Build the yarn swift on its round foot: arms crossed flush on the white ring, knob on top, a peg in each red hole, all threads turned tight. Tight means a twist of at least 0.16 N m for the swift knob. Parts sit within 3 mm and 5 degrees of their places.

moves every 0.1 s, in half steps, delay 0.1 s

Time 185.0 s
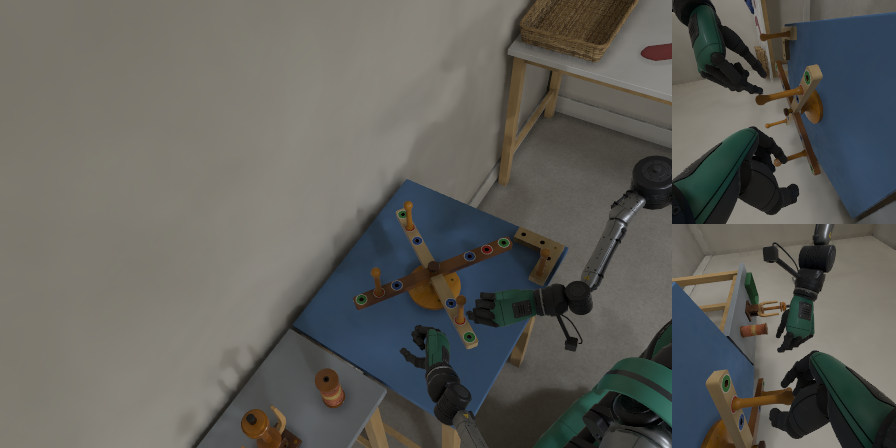C553 R540807400440564548421463451019t515523624i515570625m506543574r490540566l479539560e643769454 L499807383430550551442500419019t515477624i515429626m506457574r490460566l479461559e549753268

R528476529464516496500
R537478539464518496500
R543482546464518496500
R550490552464516496500e571504530
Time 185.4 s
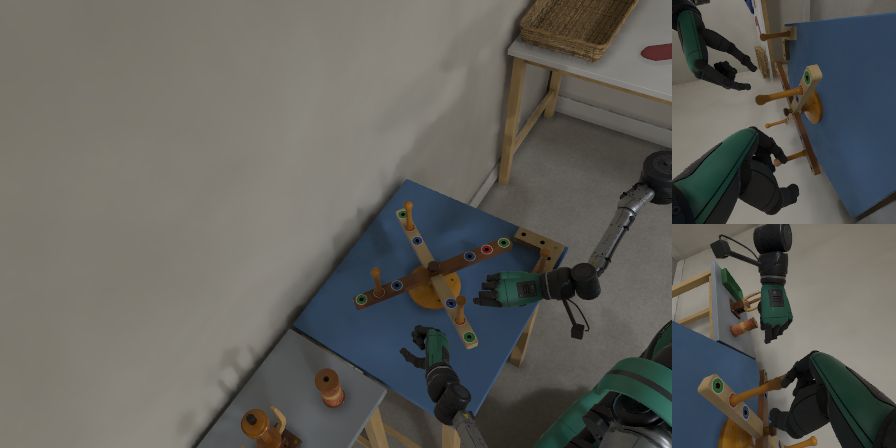C553 R545802405447577537415455472019t515523624i515570625m506543574r490540566l479539560e650770458 L499807383430550551442500419019t515477624i515429626m506457574r490460566l479461559e549753268

R557494556464516494500
R562496561464516494500
R565496566464516496500
R567500568464518496500e603500515
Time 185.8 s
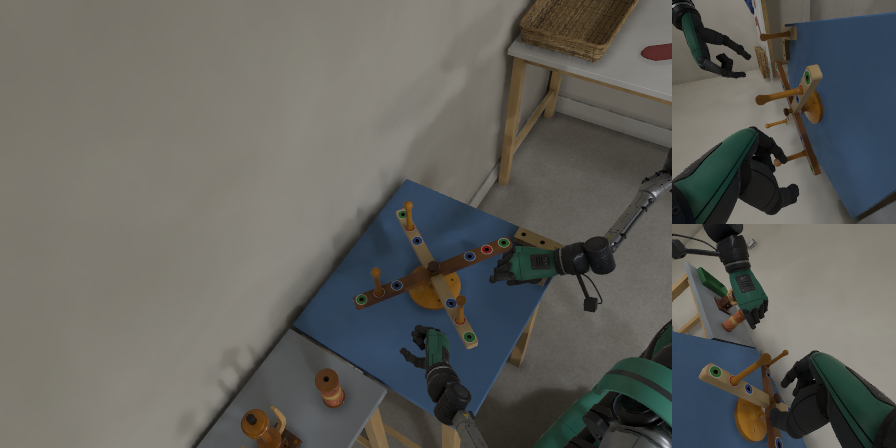C553 R557801416454586522411454494019t515523624i515570625m506543574r490540566l479539560e666772464 L499807383430550551442500419019t515477624i515429626m506457574r490460566l479461559e549753268

R567500568462518494500
R565498566462516494500
R565498566464516494500
R565500566464516496500
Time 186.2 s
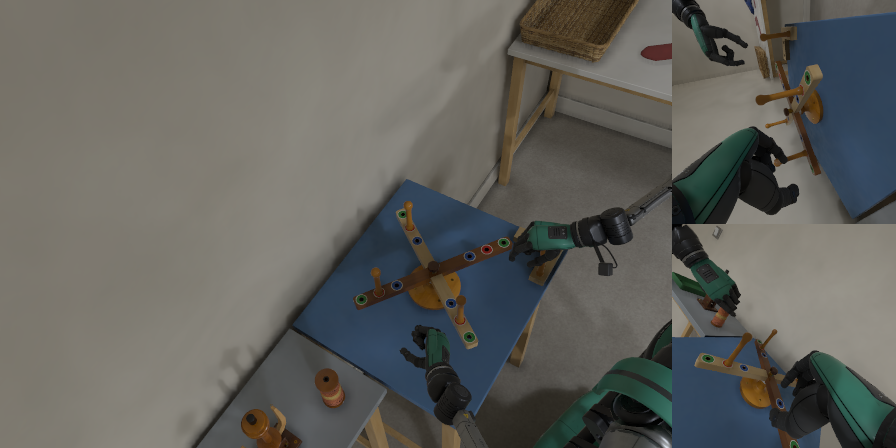C553 R570801429458591504411458517019t515523624i515570625m506543574r490540566l479539560e687772465 L499807383430550551442500419019t515477624i515429626m506457574r490460566l479461559e549753268

R567502566464516496500e597484478
R566506564462516494500e588482474
R562508561464516494500e580486471
R555518557464518494500
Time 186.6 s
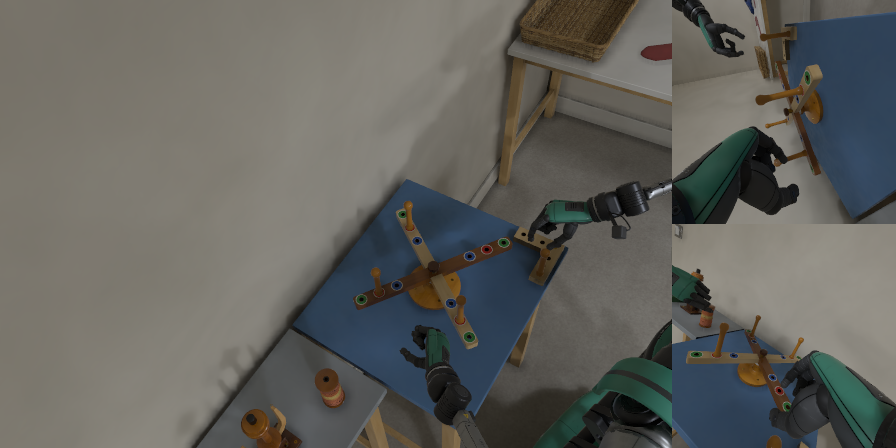C553 R584801442460591485413468537019t515523624i515570625m506543574r490540566l479539560e707769461 L499807383430550551442500419019t515477624i515429626m506457574r490460566l479461559e549753268

R550534552464518494500
R540556542462516494500
R528574531464516496500
R514594520466514497500
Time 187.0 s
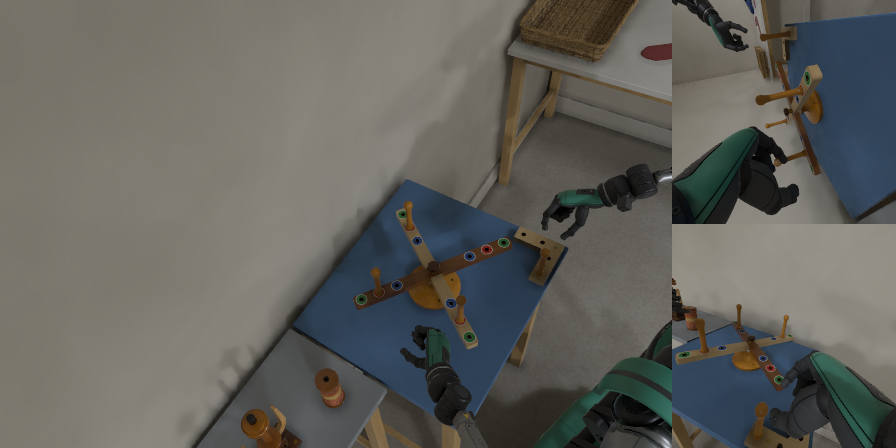C553 R594807451461586467417483554019t515523624i515570625m506543574r490540566l479539560e719769456 L499807383430550551442500419019t515477624i515429626m506457574r490460566l479461559e549753268

R503602507470514495500
R493590494478510497500
R488568487486508497500
R485546484494504499500
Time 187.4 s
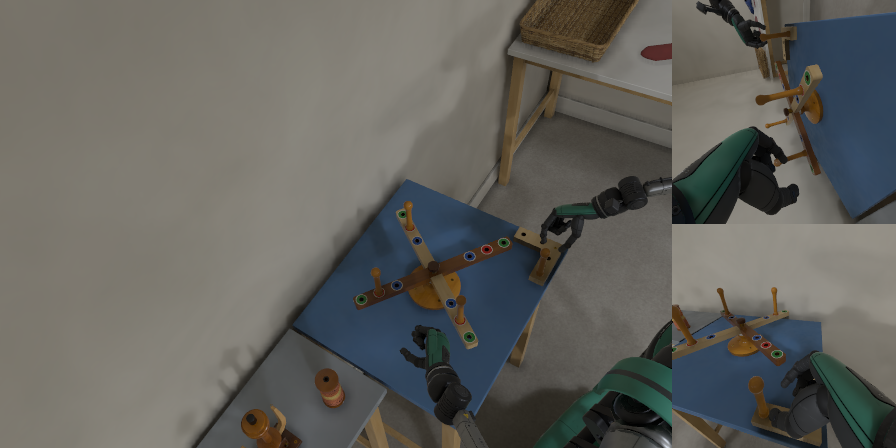C553 R595826453459578453422497563019t515523624i515570625m506543574r490540566l479539560e718774456 L499807383430550551442500419019t515477624i515429626m506457574r490460566l479461559e549753268

R487532485498502500500
R492516490
hold
hold
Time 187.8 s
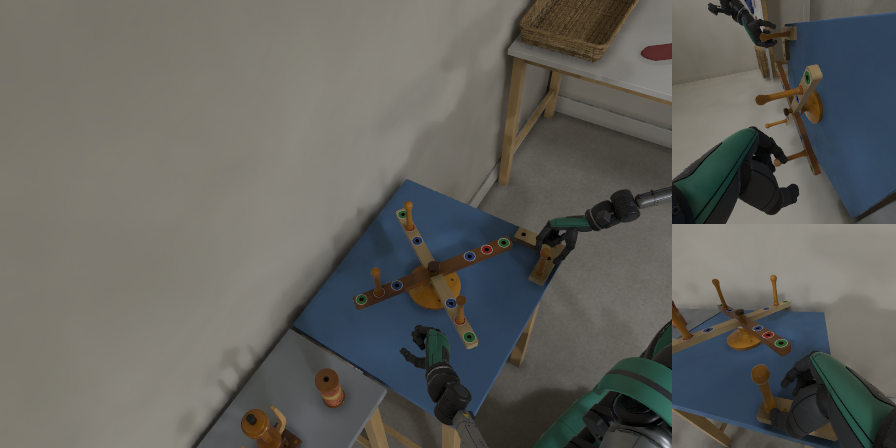C553 R593834450459577452423500564019t515523624i515570625m506543574r490540566l479539560e715778457 L499807383430550551442500419019t515477624i515429626m506457574r490460566l479461559e549753268

hold
R500500500
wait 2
R495504495498502500500t500505500i500496500e493496505
R492510490
R487516487t500505500i500496500
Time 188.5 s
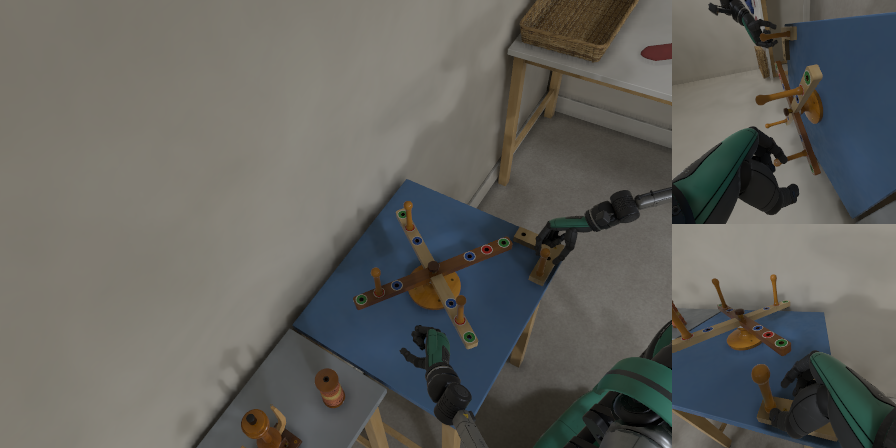C553 R593834450459577452424500565018t515524624i515570625m506543574r490540566l479539560e714778457 L499807383430550551442500419019t515477624i515429626m506457574r490460566l479461559e549753268

R485520484t500501500i500499500
R487520487t501506499i501495499m500500499r500500498l500501498
R492516490t500503500i500496500m500500501r499500500l500500499
R495510495t500504500
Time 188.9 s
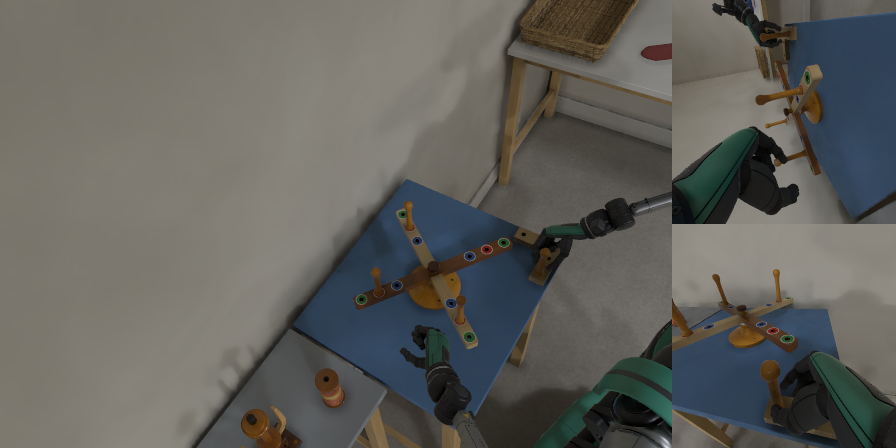C553 R590838447459577451424500565011t515529624i515566625m506543574r490540566l479539560e711780458 L499807383430550551442500419019t515477624i515429626m506457574r490460566l479461559e549753268

R497506495t500503501i500498501m500500501r500500501l500500501
Rt500504500i500496500
Rt500505500i501495500
Rt500502500
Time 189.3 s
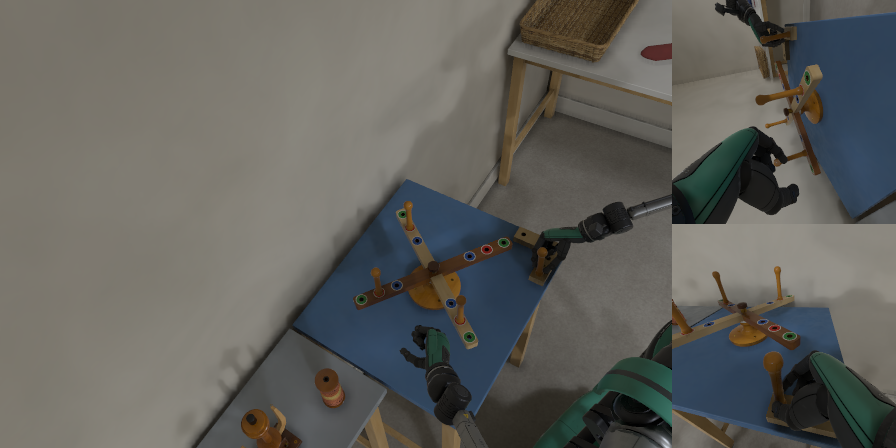C553 R589839446459577451424500565004t515533625i515562626m506543575r490540566l479539559e710781458 L499807383430550551442500419019t515477624i515429626m506457574r490460566l479461559e549753268

Rt500505499i500496499m500500499
Rt501509497i501493498m500500497r500500497l500500497
R500496500l501500497
R502492498t500510497i501492498m500500497r500500497
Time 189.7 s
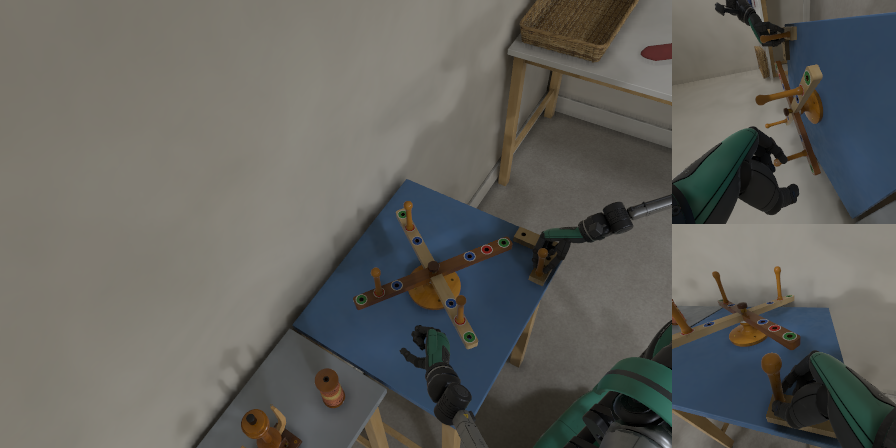C553 R589839446459577451424500565003t515534625i515561626m506543573r490540565l479539559e710781458 L499807383430550551442500419019t515477624i515429626m506457574r490460566l479461559e549753268

R502482498m500500497r500500497l501501498
R502472498500502500500m500500497r500500497l500500498
R491454504502504500500t501508498m500500497l500500498
R472434508502506502500m500500497r500501497l500500498
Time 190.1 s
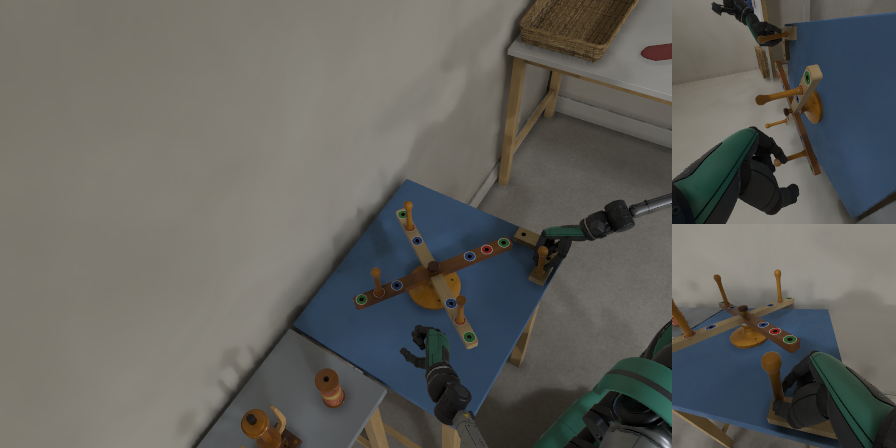C553 R589836446458577452424500565002t515536624i515561626m506543570r490540561l479540556e711780458 L499807383430550551442500419019t515477624i515429626m506457574r490460566l479461559e549753268

R445424517500510502500
R421432526499514504500m500500497l500501498
R407442531501516504500
R400448533501518504500m500501498r500501499l500501499e409502521
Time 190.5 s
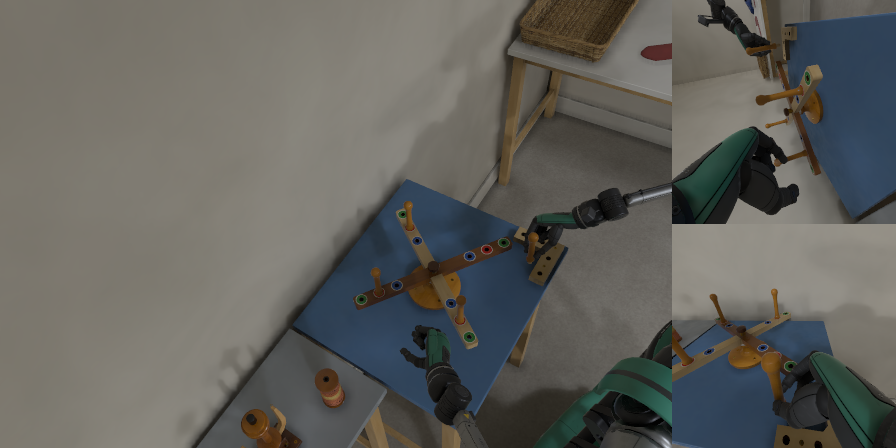C553 R579823449454576455429499570002t515535625i515561626m507544567r490541559l479540553e704779461 L499807383430550551442500419019t515477624i515429626m506457574r490460566l479461559e549753268

R407452531501518504500
R416462529502516502500
R438484521500512502500
R469510512500508502500
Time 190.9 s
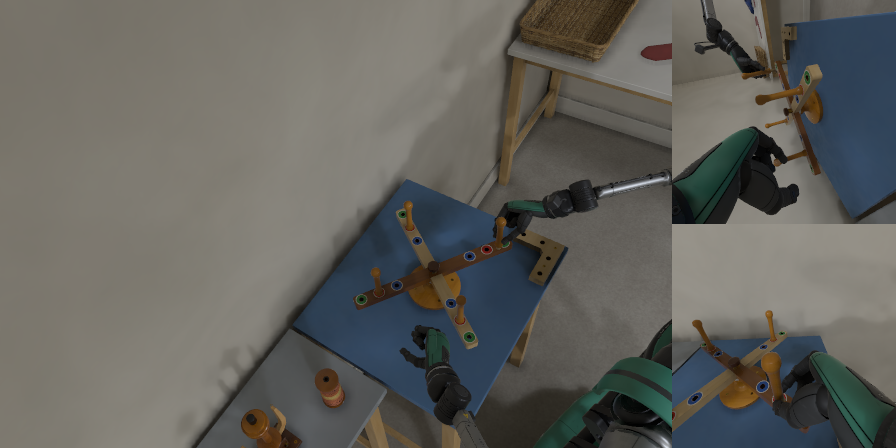C553 R560814455448576461437497578002t515535625i515561626m507545565r490542558l478541552e687780464 L499807383430550551442500419019t515477624i515429626m506457574r490460566l479461559e549753268

R493524505
hold
hold
R500500498
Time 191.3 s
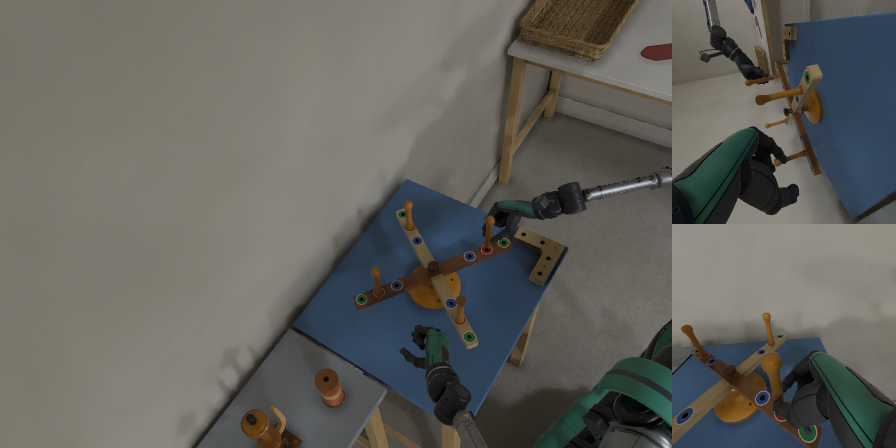C553 R556816457446575462440496580002t515535625i515561626m507545565r490542558l478541552e683782464 L499807383430550551442500419019t515477624i515429626m506457574r490460566l479461559e549753268

hold
hold
hold
R500506502500500502500t502508497r499501499
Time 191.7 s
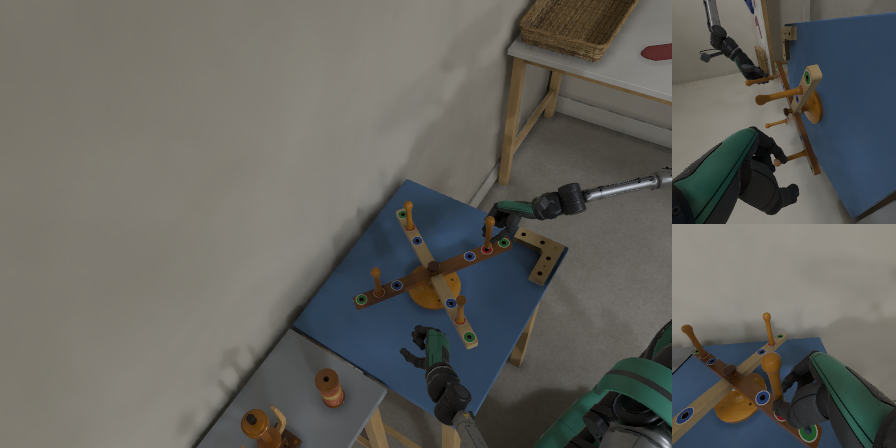C553 R556816457446575463440496580002t515535625i515561626m507545565r490542558l478541552e682782464 L499807383430550551442500419019t515477624i515429626m506457574r490460566l479461559e549753268

R500512502499500504500
R500520502
R500518502
R500512500
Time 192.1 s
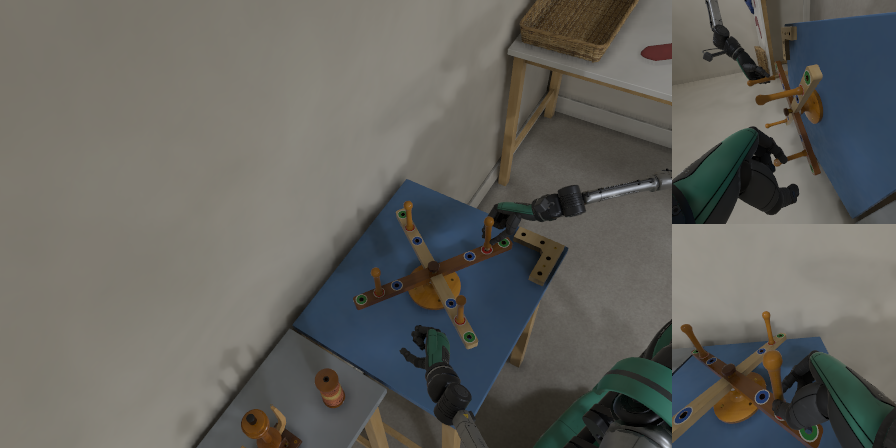C553 R556818457444574462440496580002t516535624i515561626m507545565r490542557l478541552e683783463 L499807383430550551442500419019t515477624i515429626m506457574r490460566l479461559e549753268

hold
hold
hold
R500496500
R500490500502498500500
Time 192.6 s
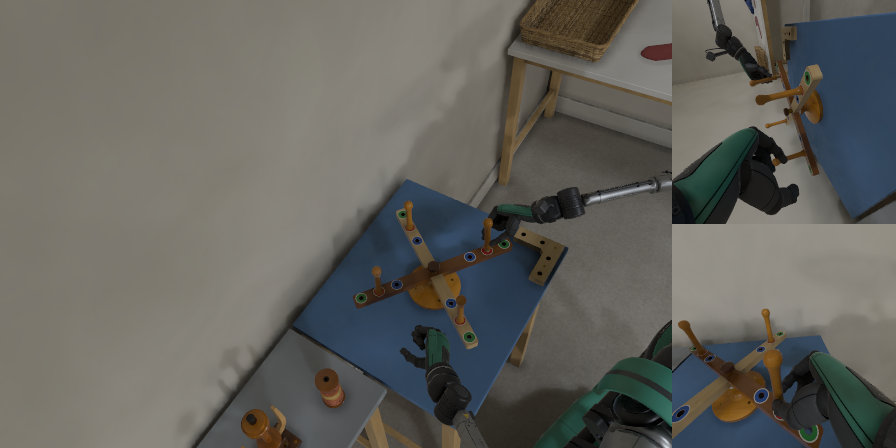C553 R556820457444574462440496580002t516535624i515561626m507545565r490542557l478541552e683784463 L499807383430550551442500419019t515477624i515429626m506457574r490460566l479461559e549753268

R500486500503494503500
R502488500507490506500
R502492500508488508500
R500496500509488506500
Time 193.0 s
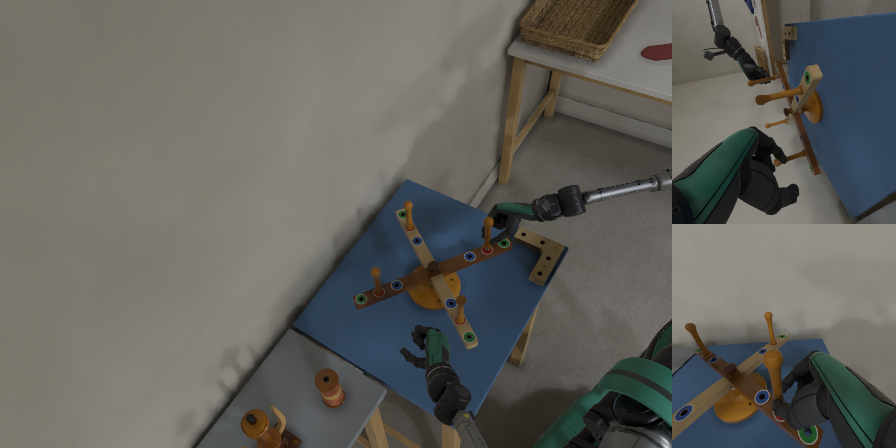C553 R556818457445574462437493577002t516535624i515561626m507545565r490542557l478541552e684783463 L499807383430550551442500419019t515477624i515429626m506457574r490460566l479461559e549753268

R500500500507492504500
R500500500503496503500e502492502
hold
Rt500508498i501491497
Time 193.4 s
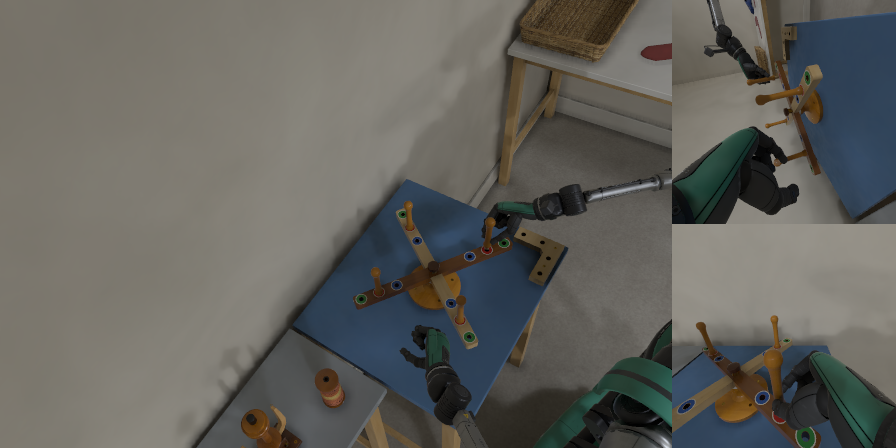C553 R556818457444574462433487573002t516535624i515561626m507545565r490542557l478541552e685783464 L499807383430550551442500419019t515477624i515429626m506457574r490460566l479461559e549753268

hold
hold
hold
R502502498
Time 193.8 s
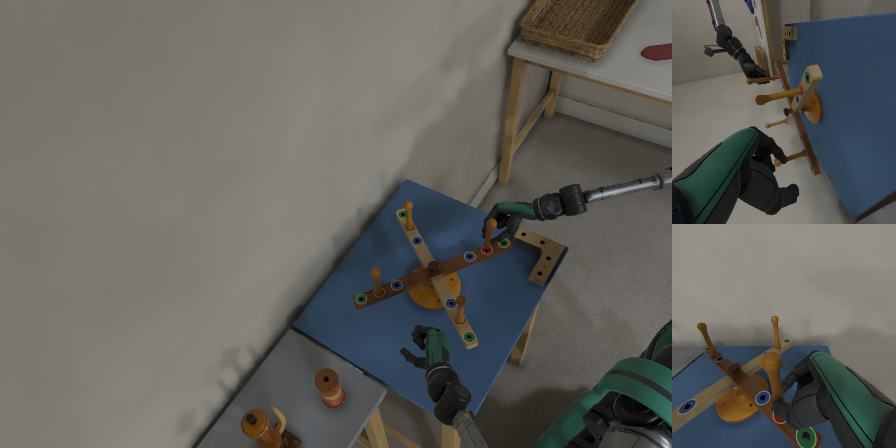C553 R556818457444574462433487573003t515534624i516560625m507545565r490542557l478541552e685782464 L499807383430550551442500419019t515477624i515429626m506457574r490460566l479461559e549753268

R502504498
hold
hold
hold
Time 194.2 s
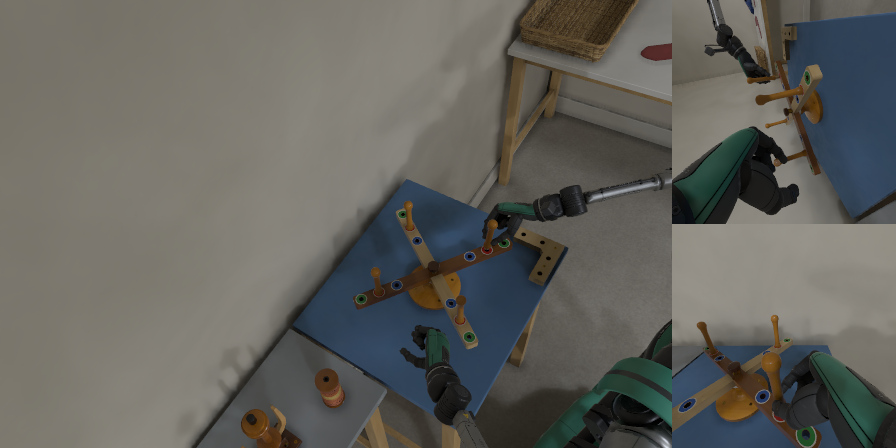C553 R556818457444574462433487573003t515534625i516560625m507545565r490542557l478541552e685782464 L499807383430550551442500419019t515477624i515429626m506457574r490460566l479461559e549753268

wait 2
R498498500493510494500
R498496500488516489500
R498496498490514492500
hold
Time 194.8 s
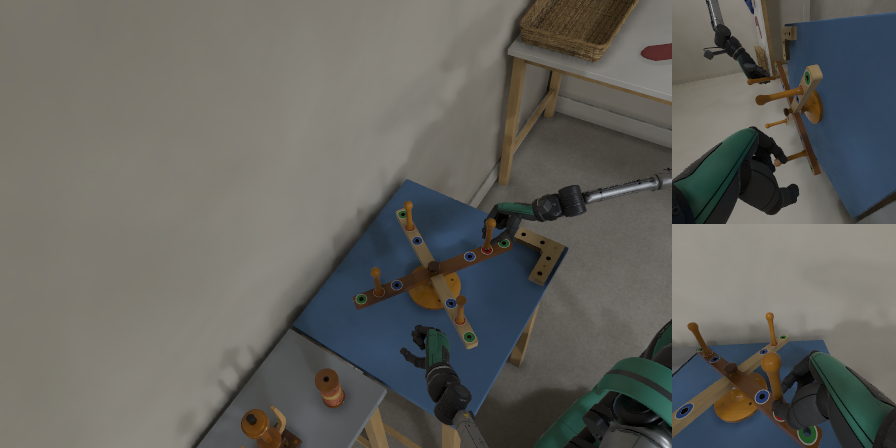C553 R556818457445574462438494578003t515534625i516560625m507545565r490542557l478541552e684782464 L499807383430550551442500419019t515477624i515429626m506457574r490460566l479461559e549753268

hold
R500500500
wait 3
R500500502
hold
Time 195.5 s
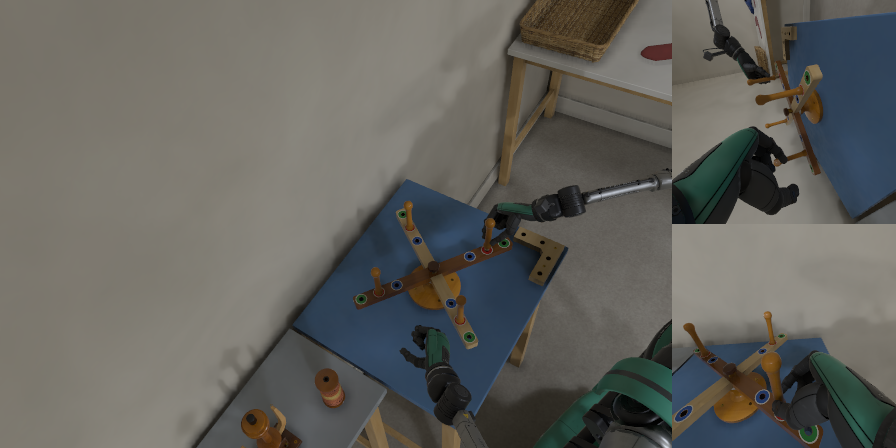C553 R556818457445574462439494579003t515534625i516560625m507545565r490542557l478541552e683783464 L499807383430550551442500419019t515477624i515429626m506457574r490460566l479461559e549753268

R500504502
R500506500
R500508500
R500508500
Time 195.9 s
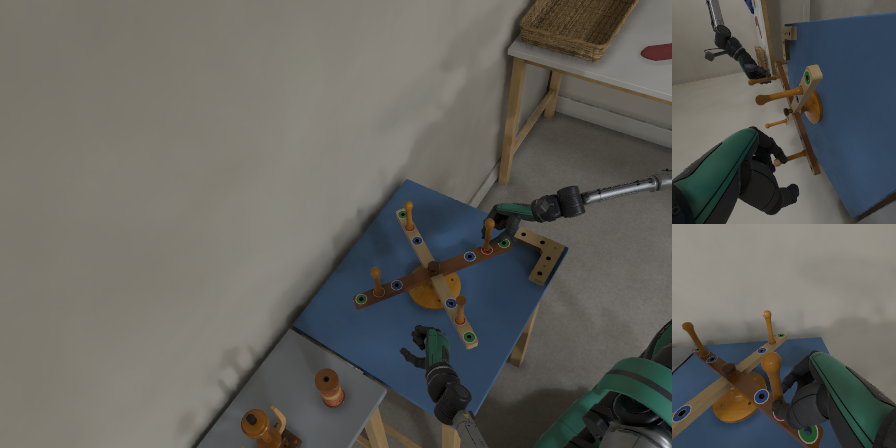C553 R556819457445574462439494579003t515534625i516560625m507545565r490542557l478541552e683783464 L499807383430550551442500419019t515477624i515429626m506457574r490460566l479461559e549753268

hold
hold
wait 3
R500506500
R500514500
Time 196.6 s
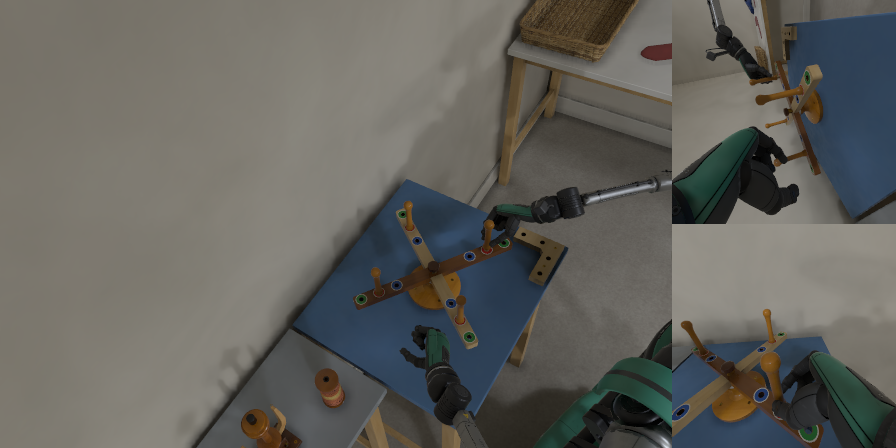C553 R556820457445574462439494579003t515534625i516560625m507545565r490542557l478541552e683783463 L499807383430550551442500419019t515477624i515429626m506457574r490460566l479461559e549753268

R500518500
R500514500
hold
R500502500
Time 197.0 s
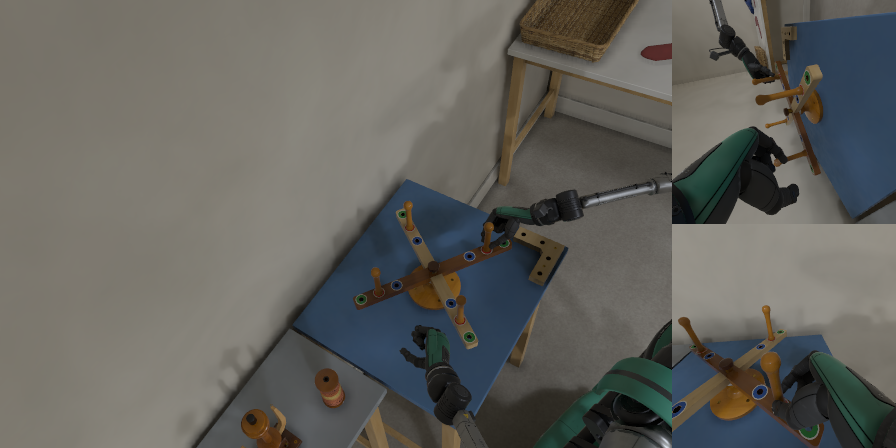C553 R556823457445574462439494579003t515534625i516560625m507545565r490542557l478541552e683785463 L499807383430550551442500419019t515477624i515429626m506457574r490460566l479461559e549753268

hold
hold
R503498497
R504498491
R506500481
